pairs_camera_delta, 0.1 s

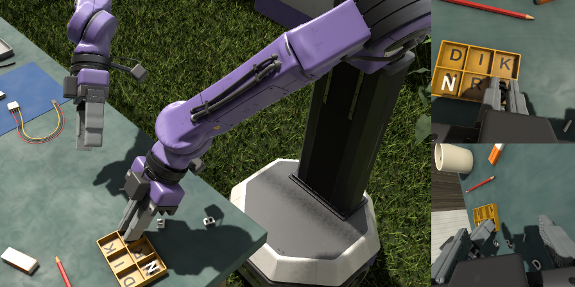R -228 -3 835, -1 100 -8, -41 7 91, 94. L -146 147 799, -47 80 37, -55 -59 59, 12. Camera 698, 0 -70 -71

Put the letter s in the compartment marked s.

R: grip=+1 | L: position x=+0 y=+0 z=+0 grip=+10
